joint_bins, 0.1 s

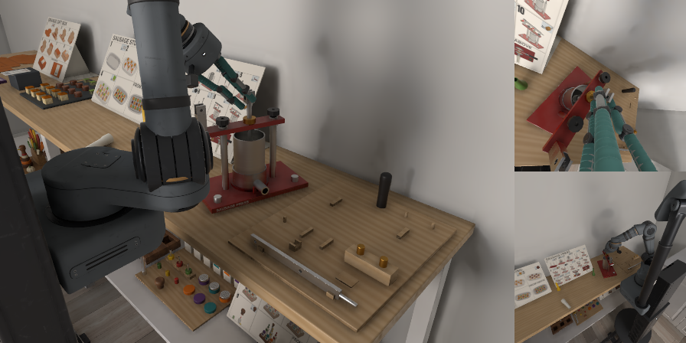R joints 58 -118 9 113 -70 70 -4, 481 64 252, 65 -21 -73, 70 -23 68, 24. Torso joints 765. Base. Camera -152 -612 546, 62 62 -47, 71 -71 0

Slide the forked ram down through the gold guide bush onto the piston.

128 128 129 129 128 127 130 0 128 128 128 128
